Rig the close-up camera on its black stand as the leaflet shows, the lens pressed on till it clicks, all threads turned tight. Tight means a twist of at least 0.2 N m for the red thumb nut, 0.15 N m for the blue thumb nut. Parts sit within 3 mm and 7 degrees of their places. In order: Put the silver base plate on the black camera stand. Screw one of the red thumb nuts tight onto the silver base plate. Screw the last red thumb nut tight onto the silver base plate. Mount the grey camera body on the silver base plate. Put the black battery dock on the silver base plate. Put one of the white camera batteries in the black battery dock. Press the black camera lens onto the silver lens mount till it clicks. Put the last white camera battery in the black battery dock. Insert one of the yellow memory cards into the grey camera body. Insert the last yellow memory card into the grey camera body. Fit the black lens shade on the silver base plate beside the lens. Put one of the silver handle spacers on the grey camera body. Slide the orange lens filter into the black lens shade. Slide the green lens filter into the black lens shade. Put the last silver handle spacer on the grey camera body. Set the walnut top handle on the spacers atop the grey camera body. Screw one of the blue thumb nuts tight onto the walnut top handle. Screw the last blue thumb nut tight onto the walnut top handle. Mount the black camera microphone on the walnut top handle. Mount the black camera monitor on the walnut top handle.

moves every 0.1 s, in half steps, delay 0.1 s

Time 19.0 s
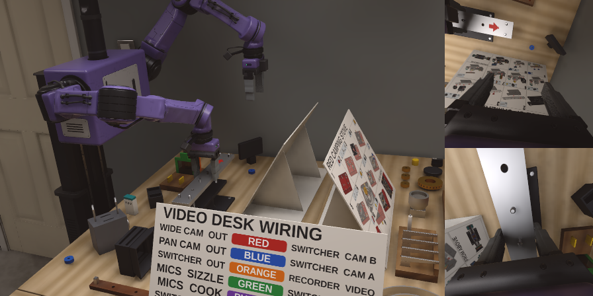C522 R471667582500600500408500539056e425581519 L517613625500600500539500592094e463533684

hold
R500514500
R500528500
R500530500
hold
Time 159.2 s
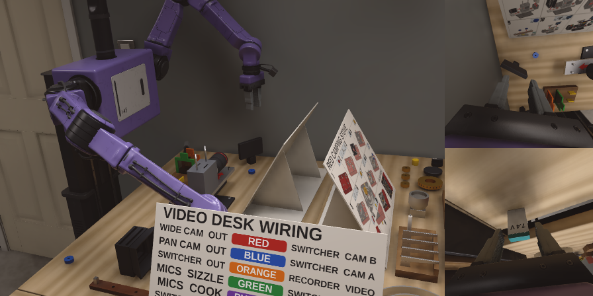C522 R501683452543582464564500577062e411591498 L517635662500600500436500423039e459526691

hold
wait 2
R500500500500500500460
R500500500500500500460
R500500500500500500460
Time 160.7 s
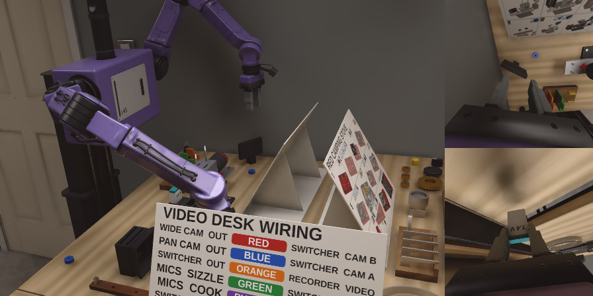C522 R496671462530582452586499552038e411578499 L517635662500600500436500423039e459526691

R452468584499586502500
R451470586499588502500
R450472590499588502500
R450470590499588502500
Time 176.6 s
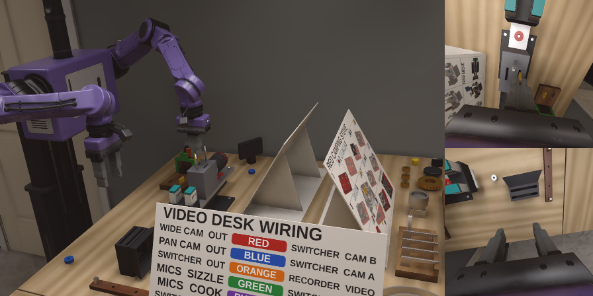C522 R410635523500600500462499408055e328576509 L465645579500600500408500540003e434557650

L498518499
L500518500
L500518500
L500514500
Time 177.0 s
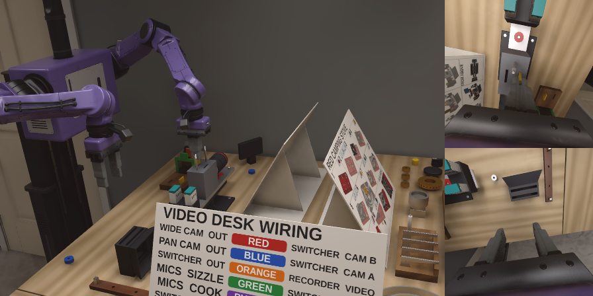C522 R410635523500600500462499408055e328576509 L465648579500600499408501540003e435559650

L500510500
hold
hold
hold
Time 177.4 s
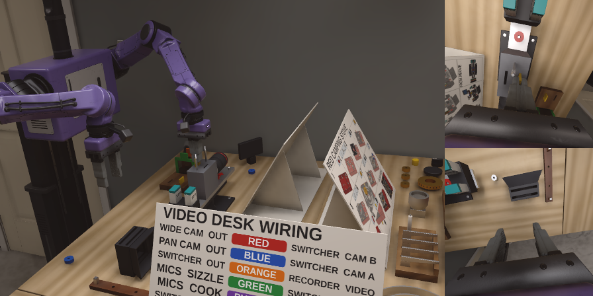C522 R410635523500600500462499408055e328576509 L465649579500600499408500540003e435559650

L500508500
L500516500
L500522500
L500520500
L500514500
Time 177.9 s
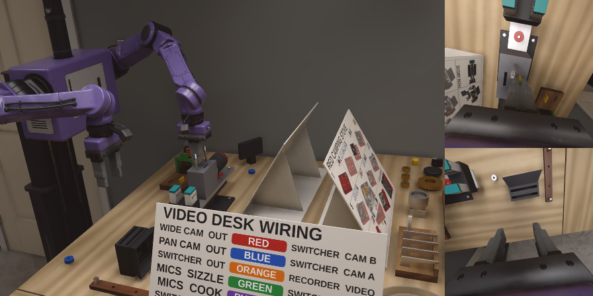C522 R410635523500600500462499408055e328576509 L465651579500600499408500540003e435561649

hold
hold
hold
L500504500499500502500
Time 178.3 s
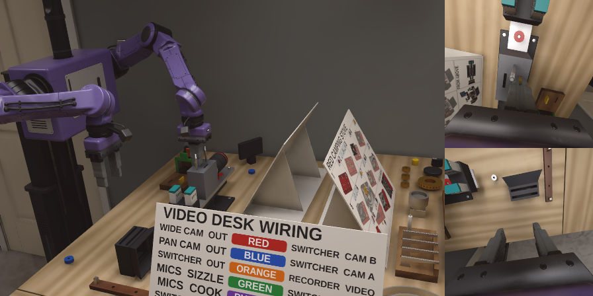C522 R410635523500600500462499408055e328576509 L465653579500600499408501540003e436561649

hold
hold
L500504500500500500510
hold
hold
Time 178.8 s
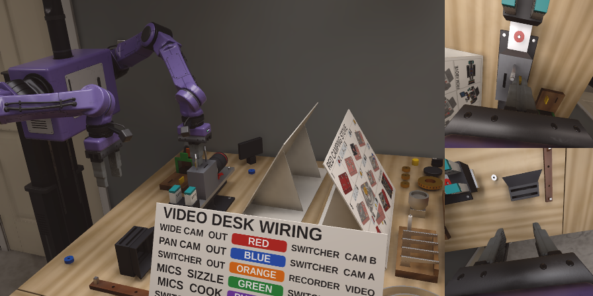C522 R410635523500600500462499408055e328576509 L465653579500600499408501540013e436562649

hold
L500490500
L500474500
L500448500
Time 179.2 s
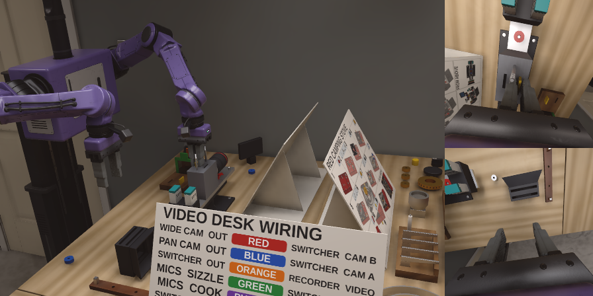C522 R410635522500600500462499408055e328576509 L465652579500600499408501540013e436561650

L500418500e486458512
L495396509e481444521
L490384523e477430533
L478398548502502501515e480422555
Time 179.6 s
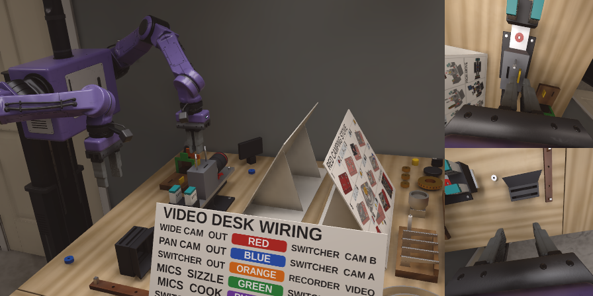C522 R410635522499600500462500408055e328576509 L465639579500600499408501540013e434555651

L463424577e481414576
L453454600502504501500e482416592
L446478615502504501500e481424599
L444492621502504501500e480436601
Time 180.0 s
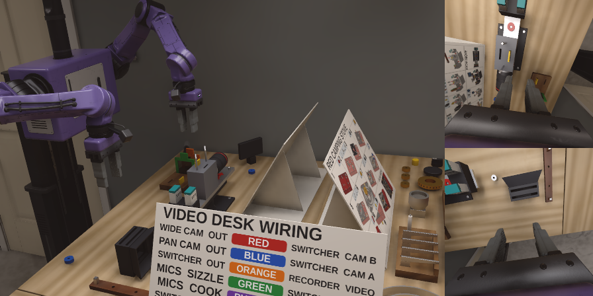C522 R410635522499600500462500408055e328576509 L460627592501600499409501541028e431542663

L443502623502504501500e477446601
L445516619e479458592
L447536613503504502500
L455564597
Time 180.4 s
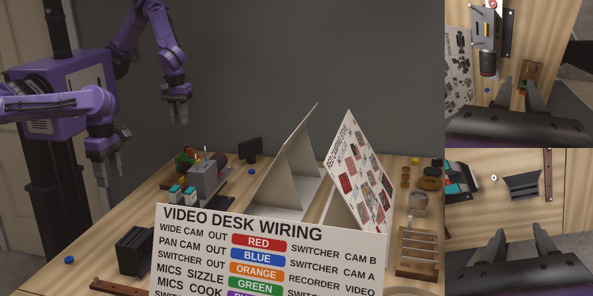C522 R410635523500600500462500408055e328576509 L450628614501600499410501543028e427530683

L468594571
L480616542e524522476
L490628520
L495630506
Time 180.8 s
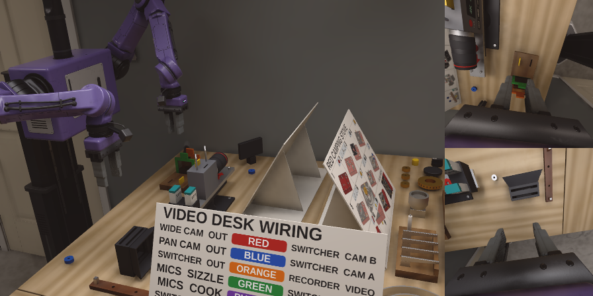C522 R410635523500600500462499408055e328576509 L446643623500600500410500544028e429532685

L499628502
L499622502e532556429
L500612503
L499594502
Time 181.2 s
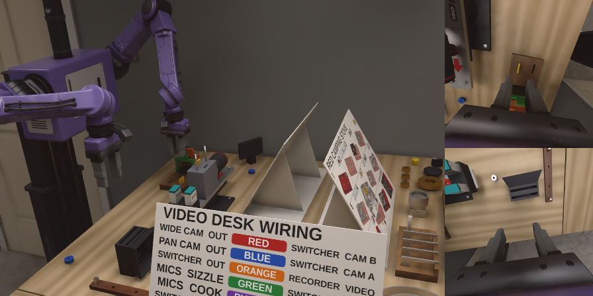C522 R410635523500600500462499408055e328576509 L445666624499600501410499544028e436543671

L500574500
L500550500
L501526498
hold
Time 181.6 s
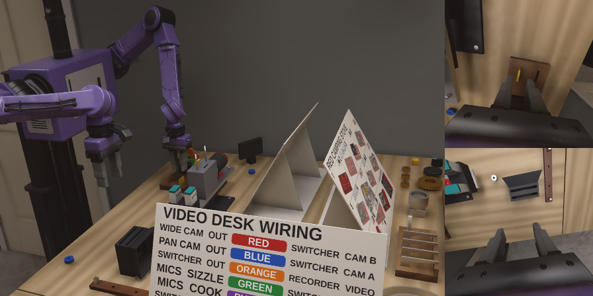C522 R410635522500600500462499408055e328576509 L445676623499600500410499544028e438549665

hold
hold
L500518503501500498500
L500536503
L500552503
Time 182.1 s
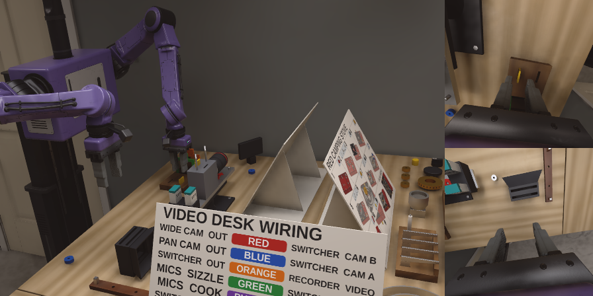C522 R410635523500600500462499408055e328576509 L445678624500600500410500544028e439550663

L500552500
L500544500
L502532501e499518479
L502518501e497510485
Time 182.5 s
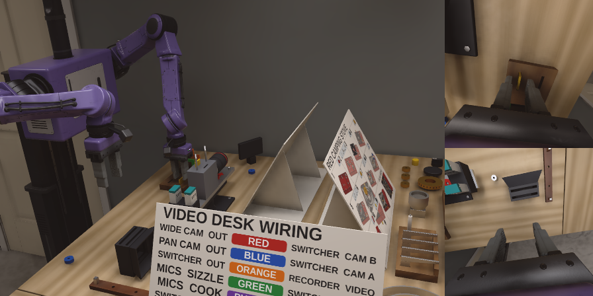C522 R410635522500600500462499408055e328576509 L445686624500600501410500544028e440555660

Le496504489
L500502500
hold
hold
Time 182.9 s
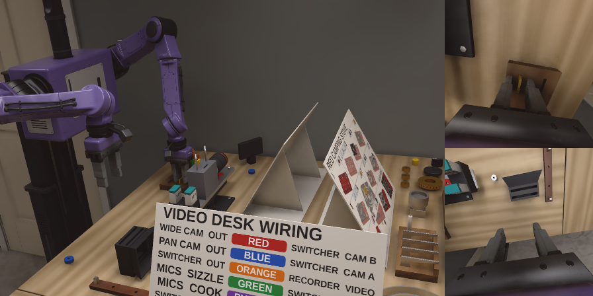C522 R410635522500600500462499408055e328576509 L445688624500600501410500544028e439556658

L500500500498500499472
hold
hold
hold
